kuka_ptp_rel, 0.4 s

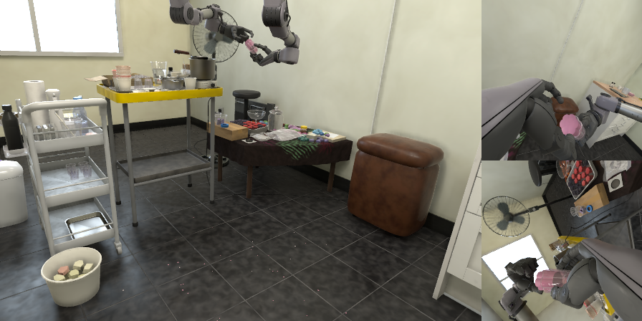R joints 9 -1 67 89 -79 52, 442 -1 985, -9 86 51, 43 49 -76, 31, tips 15 24 124, 23 70 125, 5 71 124, -12 43 55, -28 40 51. L joints 13 4 89 72 -84 -8, 467 63 1034, -42 -76 -49, -85 52 -9, 39, tips 16 -10 117, 24 -84 117, 5 -43 74, -11 -40 66, -27 -38 59. Torso joints 637. Base. Camera -1210 -704 1009, 85 39 -34, 43 -90 4

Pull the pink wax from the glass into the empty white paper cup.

R: GRIP(16.2)
L: GRIP(92.0)
L: SET_thumb({thumb_x -0.1, thumb_y 19.3, thumb_z 5.8})
L: SET_index({index_x 1.3, index_y -18.5, index_z 6.4})
L: SET_middle({middle_x 0.0, middle_y -54.6, middle_z 50.3})
